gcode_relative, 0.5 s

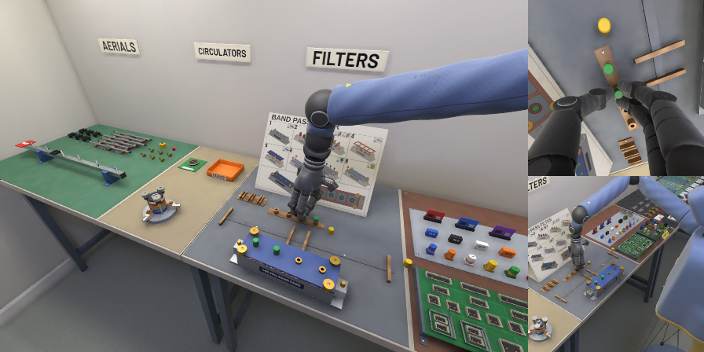R 721 84 35, -7 5 -100, -87 48 9, 3, tips 0 -14 176, 15 12 178, -15 11 178. Camera 141 26 576, 78 27 -57, 32 -95 0

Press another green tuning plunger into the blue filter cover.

G91 G1 X-1.7 Y-0.1 Z40.6 A0.0 B0.0 C0.0 S0.0
M100 (index) 0.0 -0.7 -1.0
